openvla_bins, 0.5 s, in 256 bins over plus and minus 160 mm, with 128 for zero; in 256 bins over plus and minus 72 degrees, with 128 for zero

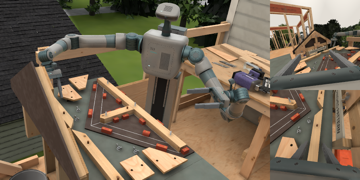R -492 47 1655, 19 97 12, -80 23 -55, 64. L 295 43 1359, -99 5 -10, -11 -51 85, 128. Base. Camera 977, 9 -87 -49

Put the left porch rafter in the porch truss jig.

125 165 149 128 128 128 128 128 128 128 128 128 128 255 128 128 128
